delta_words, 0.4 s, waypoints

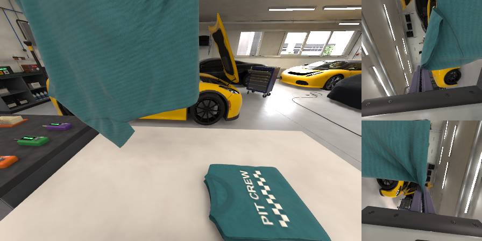R 56 -264 388, -4 9 100, 0 -100 9, 4. L -466 -289 456, -13 9 99, 1 100 -9, 3. Base. Head 7 29. Camera 539, 0 48 88, 100 0 0

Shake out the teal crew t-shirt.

R right 0 tipaway 0 close 3 L right 0 tipaway 0 close 3 B500500498 E498499
